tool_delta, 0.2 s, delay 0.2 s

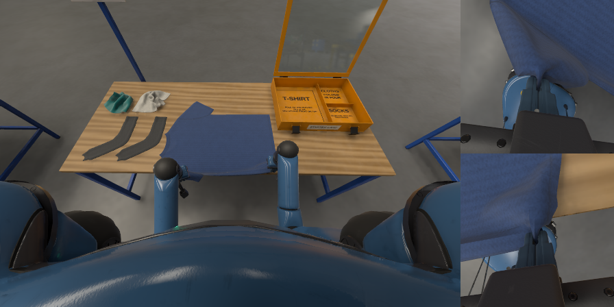R 221 728 326, 0 100 8, 100 0 -1, 5. L -226 676 256, -8 97 22, 94 0 35, 5. Base. Head 0 60. Camera 800, 0 87 50, 100 0 0

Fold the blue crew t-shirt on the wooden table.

R519499494500500500502 L544514494496503514501 B500500500 E500499
